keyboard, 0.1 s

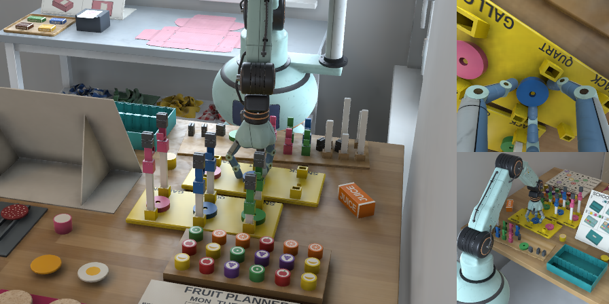R 73 834 1479, 0 100 0, 97 0 -24, 55, tips 0 -36 146, 30 17 146, -30 17 146. Base. Camera 862, 1 46 89, 100 -1 0

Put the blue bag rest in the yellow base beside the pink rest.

> z4
